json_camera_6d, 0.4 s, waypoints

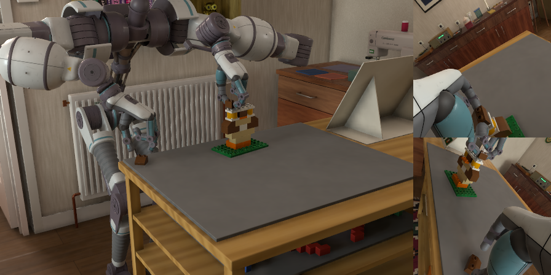R -195 26 1457, 2 95 31, 98 5 -21, 23, tips 21 28 153, 22 88 155, 9 54 93. L 79 -97 1511, 3 95 31, -61 -23 76, 13, tips 25 -36 133, 26 -82 135, 9 -55 79. Base. Camera 546, -2 -95 -32
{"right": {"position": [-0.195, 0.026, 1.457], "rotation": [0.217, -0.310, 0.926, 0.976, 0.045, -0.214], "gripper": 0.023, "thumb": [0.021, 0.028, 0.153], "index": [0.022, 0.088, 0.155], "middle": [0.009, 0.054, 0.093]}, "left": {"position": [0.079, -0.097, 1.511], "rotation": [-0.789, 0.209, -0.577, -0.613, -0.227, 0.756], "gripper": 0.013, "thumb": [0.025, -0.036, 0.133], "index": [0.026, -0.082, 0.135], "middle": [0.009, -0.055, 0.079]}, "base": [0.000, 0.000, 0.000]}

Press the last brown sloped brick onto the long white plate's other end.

{"right": {"position": [-0.195, 0.027, 1.457], "rotation": [0.217, -0.310, 0.926, 0.976, 0.045, -0.213], "gripper": 0.022, "thumb": [0.022, 0.028, 0.153], "index": [0.022, 0.088, 0.155], "middle": [0.008, 0.054, 0.093]}, "left": {"position": [0.079, -0.095, 1.512], "rotation": [-0.789, 0.208, -0.578, -0.614, -0.235, 0.754], "gripper": 0.000, "thumb": [0.026, -0.048, 0.128], "index": [0.028, -0.068, 0.129], "middle": [0.009, -0.055, 0.079]}, "base": [0.000, 0.000, 0.000]}
